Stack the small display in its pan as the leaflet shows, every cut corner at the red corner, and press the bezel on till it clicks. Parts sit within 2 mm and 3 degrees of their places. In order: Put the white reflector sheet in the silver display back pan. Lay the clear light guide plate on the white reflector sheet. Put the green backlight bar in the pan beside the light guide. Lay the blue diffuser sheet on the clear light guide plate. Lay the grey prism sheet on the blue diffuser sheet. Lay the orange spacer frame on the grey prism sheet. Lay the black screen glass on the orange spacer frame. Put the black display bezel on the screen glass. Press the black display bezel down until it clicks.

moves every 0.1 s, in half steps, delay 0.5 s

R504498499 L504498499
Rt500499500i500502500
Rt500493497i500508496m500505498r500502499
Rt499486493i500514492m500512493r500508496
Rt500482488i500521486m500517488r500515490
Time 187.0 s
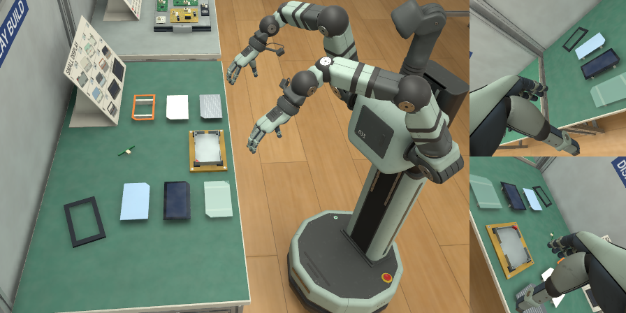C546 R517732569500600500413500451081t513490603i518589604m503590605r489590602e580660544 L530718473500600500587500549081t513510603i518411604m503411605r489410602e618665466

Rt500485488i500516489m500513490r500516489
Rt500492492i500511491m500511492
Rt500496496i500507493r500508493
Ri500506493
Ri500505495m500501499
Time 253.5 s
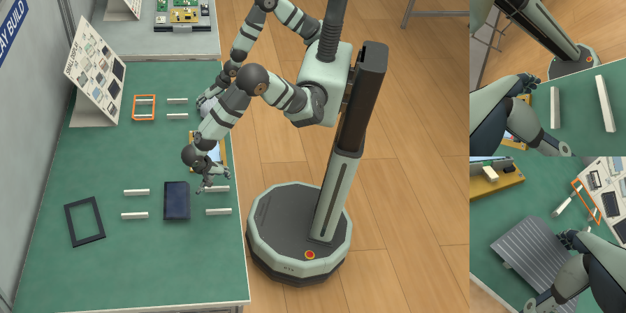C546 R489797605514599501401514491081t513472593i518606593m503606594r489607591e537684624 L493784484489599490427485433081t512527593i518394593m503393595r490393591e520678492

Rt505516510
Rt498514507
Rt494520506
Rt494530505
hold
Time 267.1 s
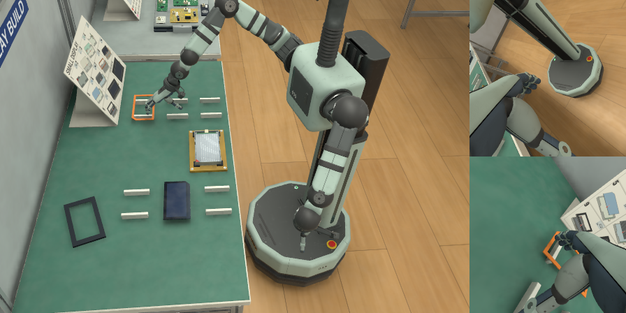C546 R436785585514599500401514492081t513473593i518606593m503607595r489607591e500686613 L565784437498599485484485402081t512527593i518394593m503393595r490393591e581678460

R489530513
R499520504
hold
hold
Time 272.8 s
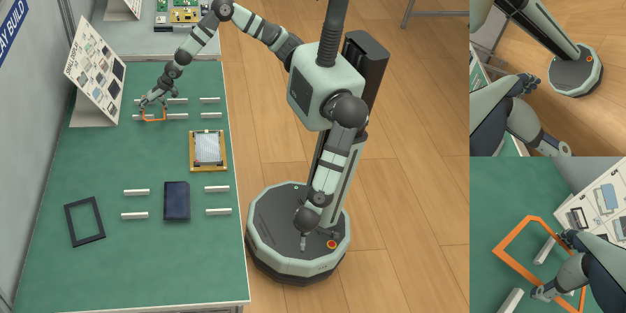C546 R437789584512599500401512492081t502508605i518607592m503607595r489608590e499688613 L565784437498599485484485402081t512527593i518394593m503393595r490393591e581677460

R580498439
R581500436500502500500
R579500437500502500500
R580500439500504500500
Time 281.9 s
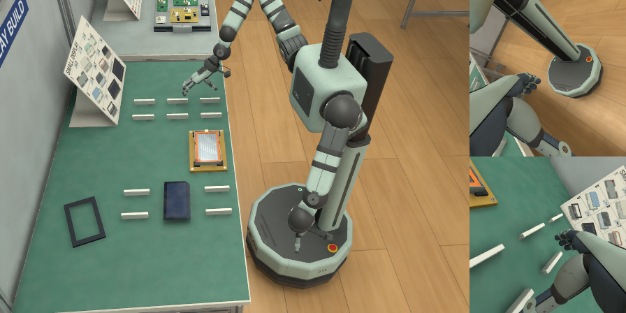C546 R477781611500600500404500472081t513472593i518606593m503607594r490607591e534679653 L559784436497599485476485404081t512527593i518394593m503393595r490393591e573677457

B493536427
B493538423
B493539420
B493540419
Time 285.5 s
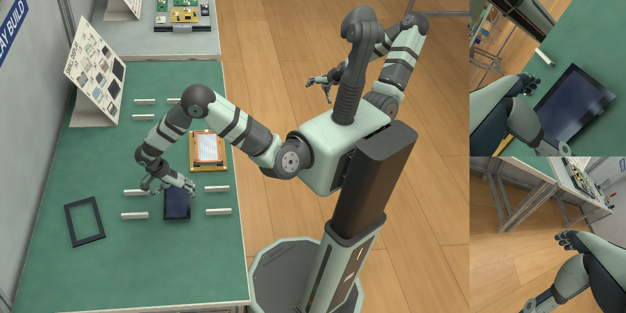C546 R598781613500600500442500581081t513472593i518606593m503607594r490607591e656679575 L459791477485599498402485491081t512527593i518394593m503393595r490393591e482683472

L502514500501500498500
L500518498
L498516499
L500512498
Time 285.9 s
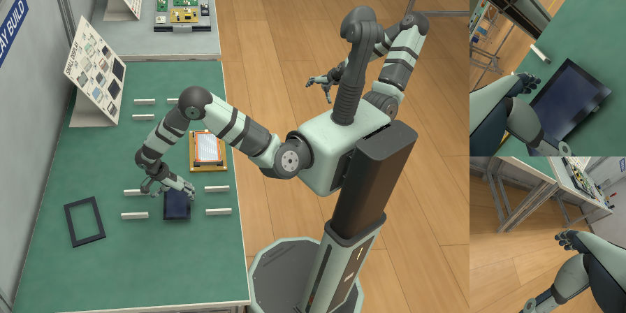C546 R598780613500600500442500581081t513472593i518606593m503607594r490607591e656679575 L459793477484599497402484491081t512527593i518394593m503393595r490393591e482684472

L500508498
hold
hold
L502500500
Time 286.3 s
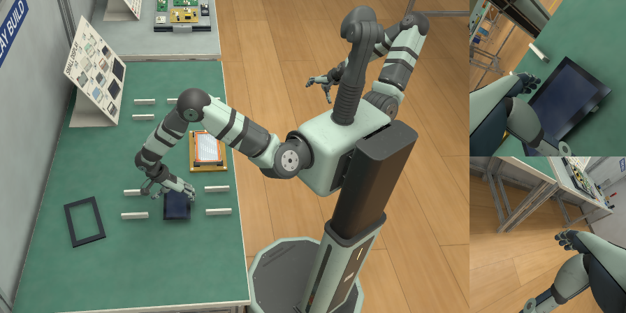C546 R598781613500600500442500581081t513472593i518606593m503607594r490607591e656679575 L459796477485599498402485491081t512527593i518394593m503393595r490393591e480686472

hold
hold
hold
hold
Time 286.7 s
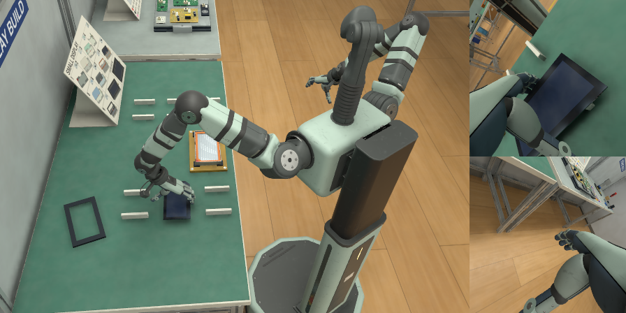C546 R598781613500600500442500581081t513472593i518606593m503607594r490607591e656679575 L458798477485599498402485491081t512527593i518394593m503393595r490393591e479687472

L500498500
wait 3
Lt504496504
Lt505488509
Lt505484509
Lt497484507
Lt494474506
Lt494473505
Lt497478503
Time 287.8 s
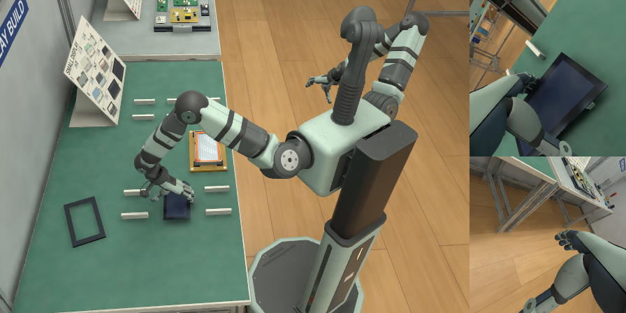C546 R598781613500600500442500581081t513472593i518606593m503607594r490607591e656679575 L458798477485599498402485491081t515523597i518394593m503393595r490393591e479688472

Lt500488501
Lt503494501
Lt503496501i500502502r500501500
Lt505496501
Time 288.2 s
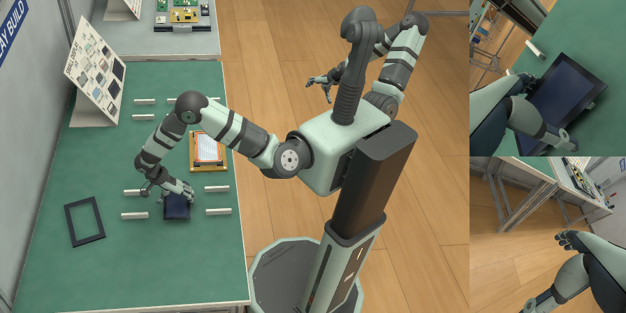C546 R598781613500600500442500581081t513472593i518606593m503607594r490607591e656679575 L458798477485599498402485491081t511497606i518394593m503393595r490393591e479688472

Lt506497500
Lt498496500
Lt495496500
Lt492495500i501502502
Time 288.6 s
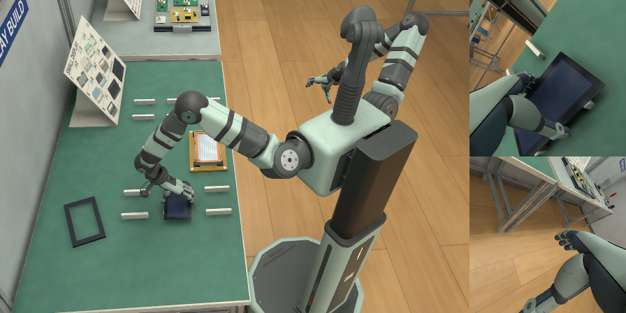C546 R598781613500600500442500581081t513472593i518606593m503607594r490607591e656679575 L458798477485599498402485491081t512492607i518392591m503393594r490392591e479688472

Li501503502
L502498500
L502490500
L502480500
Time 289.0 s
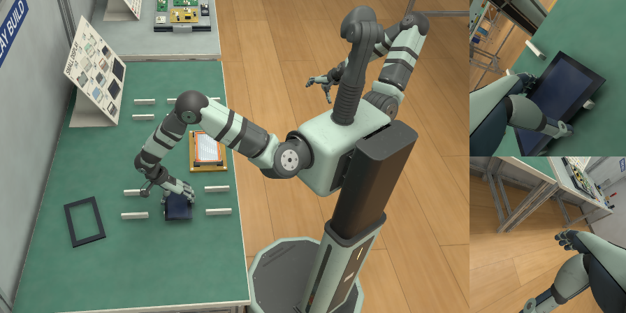C546 R598781613500600500442500581081t513472593i518606593m503607594r490607591e656679575 L458798477485599498402485491081t513492607i518392592m503393594r490393591e479687472

L501470498
L501464498
L502476500
L502490500
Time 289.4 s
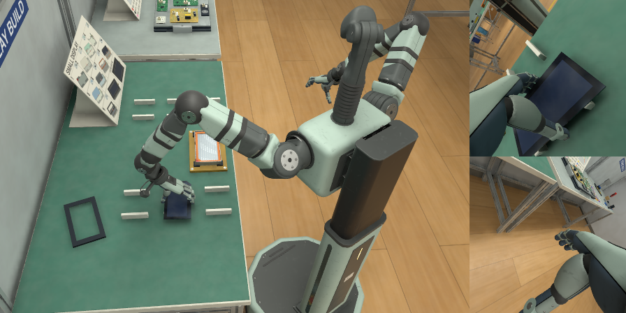C546 R598781613500600500442500581081t513472593i518606593m503607594r490607591e656679575 L458797477485599498402485491081t508492607i519393592m503393594r490392591e480687472

hold
hold
L503494503500494500500
L506488509500486500500
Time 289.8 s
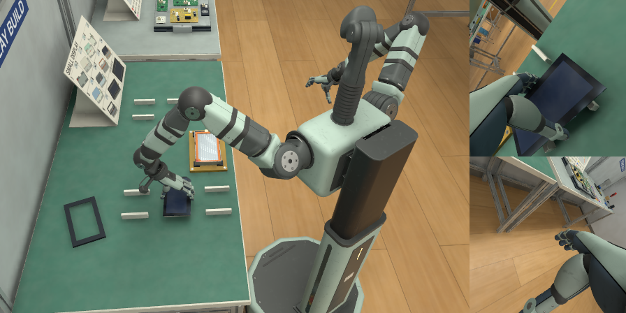C546 R598780613500600500442500581081t513472593i518606593m503607594r490607591e656679575 L458791477485599498402485491081t508492606i519393592m503393594r490392591e482683472

L510488516500478500500
L512492524500470500500
L513496528500466500500
L513498528500464498500
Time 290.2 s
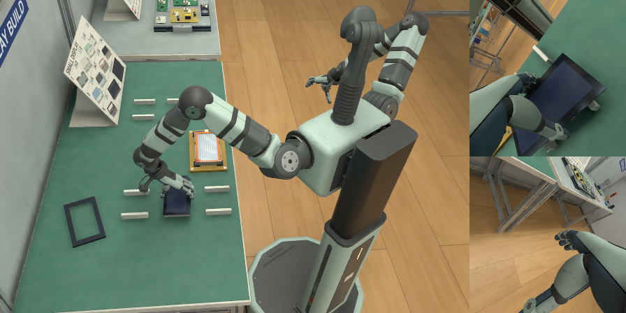C546 R598781613500600500442501581081t513472593i518606593m503607594r490607591e656679575 L458791478485599497402485489081t508492606i519393592m503393594r490392591e483683471

L513498528500462498500
L514498530500462500500e499502465
L514498530500464500500
L513498528502464500500
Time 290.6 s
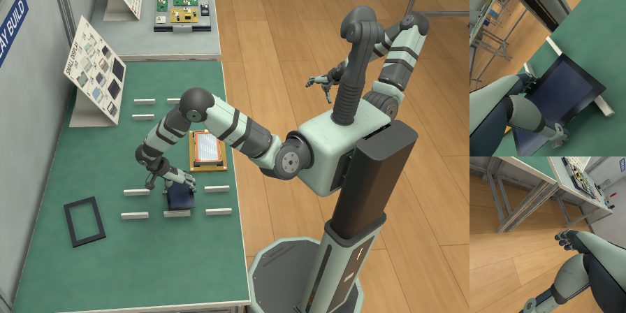C546 R598780613500600500442500581081t513472593i518606593m503607594r490607591e656679575 L460789482486599494406485469081t508492606i519393592m503393594r490392591e483681466

L513498528502462500500
L514498530500462500500
L515498527500464500500
L513498528500464500500
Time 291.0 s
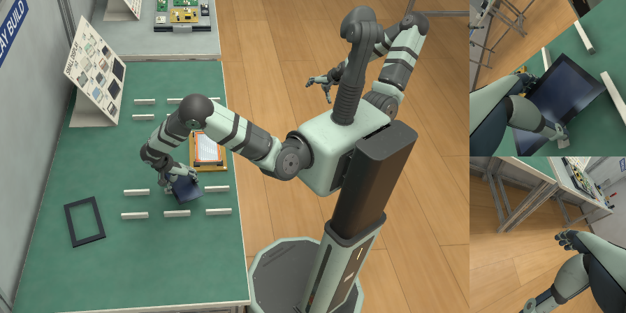C546 R598781613500600500442500581081t513472593i518606593m503607594r490607591e656679575 L463789489489599490419485444081t508492606i519393592m503393594r490392591e483681459

L513498528500462500500
L514498530502462500500
L514498530502464500500
L513498528500464500500
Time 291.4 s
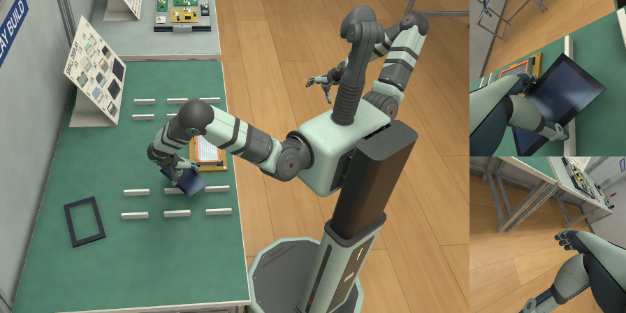C546 R598781613500600500442500581081t513472593i518606593m503607594r490607591e656679575 L466789495492599488437485423081t508492606i519393592m503393594r490392591e484681454

L513498528500462500500
L513498528500462500500e499502496
L513498528500462498500
L513498528500464500500
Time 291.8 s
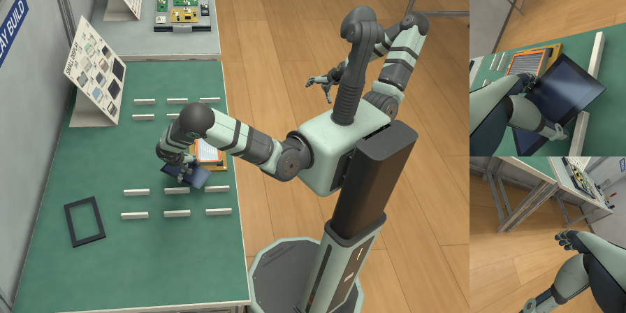C546 R598781613500600500442500581081t513472593i518606593m503607594r490607591e656679575 L469789501495599486461486409081t508492606i519393592m503393594r490392591e484681452

L513498526500464500500
L513498528500462500500
L513498528500462500500
L515500525500464500500
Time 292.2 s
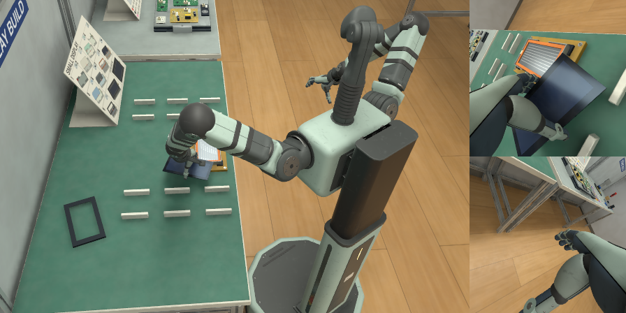C546 R598781613500600500442500581081t513472593i518606593m503607594r490607591e656679575 L471789508500599485489485402081t508492606i519393592m503393594r490392591e484681452

L515500527502464500500
L513500526500462500500
L513498526500462500500
L513498528500462500500
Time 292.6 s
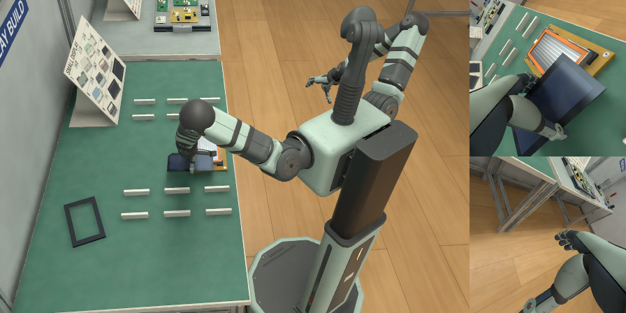C546 R598781613500600500442500581081t513472593i518606593m503607594r490607591e656679575 L474789514504599485517485403081t508492606i519393592m503393594r490392591e484680456

L513498528500462500500
L513498526500462500500
L513498526500462500500
L513500526500462500500
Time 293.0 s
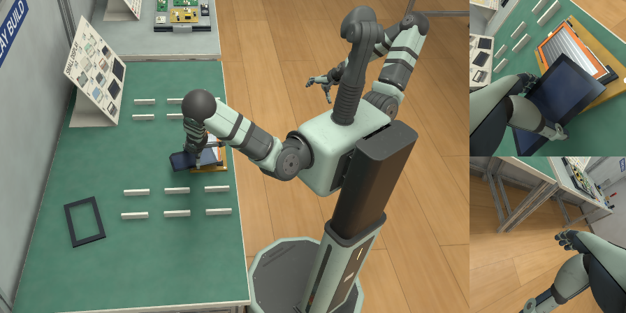C546 R598781613500600500442500581081t513472593i518606593m503607594r490607591e656679575 L477790520507599487543485411081t508492606i519393592m503393594r490392591e486678465

L513500526500462500500e526498562
L511498526500462500500e527500559
L511498526500462500500e534500562
L513500526500462500500e535502559
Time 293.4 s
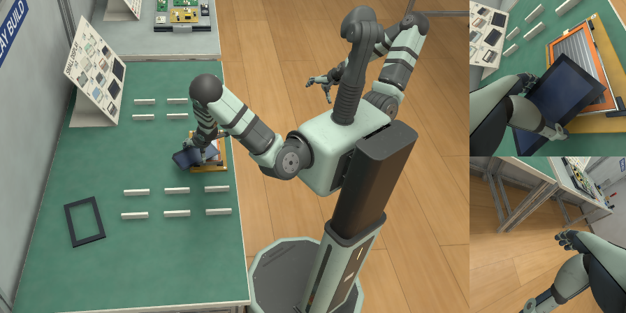C546 R598781613500600500442500581081t513472593i518606593m503607594r490607591e656679575 L480789526510599490566485427081t508492606i519393592m503393594r490392591e491675479

L513498526500462500500e536504553
L513498526500462500500e535506549
L512498524500462500500e532508546
L510500524500462500500
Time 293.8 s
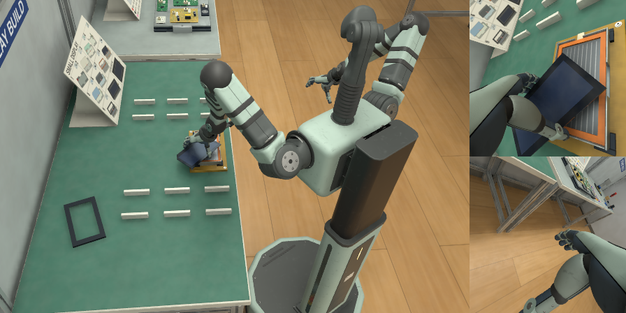C546 R598781613500600500442500581081t513472593i518606593m503607594r490607591e656679575 L482790533513599493584485448081t508492606i519393592m503393594r490392591e497675492

L511500526502462500500
L513500526500464500500
L512500524500466500500
L509502520500470500500
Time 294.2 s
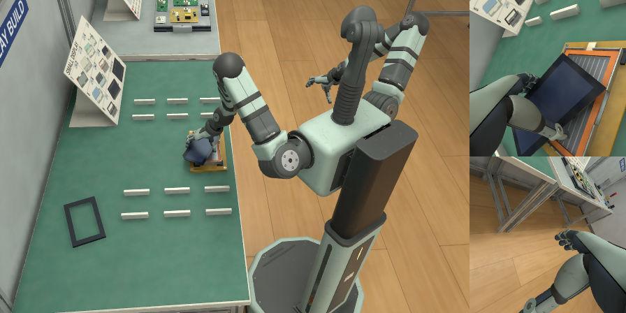C546 R598781613500600500442500581081t513472593i518606593m503607594r490607591e656679575 L485790539514599497595485474081t508492606i519393592m503393594r490392591e505676503

L505510513500478500500
L504516507500486502500
L502512501
hold
